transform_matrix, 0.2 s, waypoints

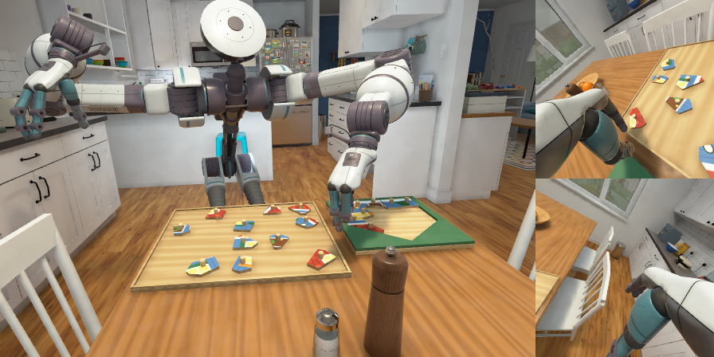R 519 -537 313, 0 0 -100, 82 -57 0, 119, tips 21 -14 152, 30 130 154, 6 130 155. L 845 87 86, -1 1 -100, -69 73 2, 11, tips 21 -36 153, 24 -80 155, 9 -54 92. Base. Camera 1424 -269 407, -91 28 -31, 30 95 -4
right matrix: 0.569 0.822 0.001 0.519 0.822 -0.569 0.002 -0.537 0.002 0.000 -1.000 0.313; gripper: 0.119; thumb: 0.021 -0.014 0.152; index: 0.030 0.130 0.154; middle: 0.006 0.130 0.155
left matrix: -0.725 -0.688 -0.012 0.845 -0.688 0.725 0.014 0.087 -0.001 0.018 -1.000 0.086; gripper: 0.011; thumb: 0.021 -0.036 0.153; index: 0.024 -0.080 0.155; middle: 0.009 -0.054 0.092
base: 0.000 0.000 0.000

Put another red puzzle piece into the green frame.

right matrix: 0.569 0.823 0.002 0.519 0.823 -0.569 0.004 -0.537 0.004 -0.001 -1.000 0.313
left matrix: -0.857 -0.516 -0.006 0.864 -0.516 0.857 0.005 0.042 0.002 0.007 -1.000 0.079; thumb: 0.021 -0.035 0.153; index: 0.023 -0.080 0.155; middle: 0.008 -0.054 0.093
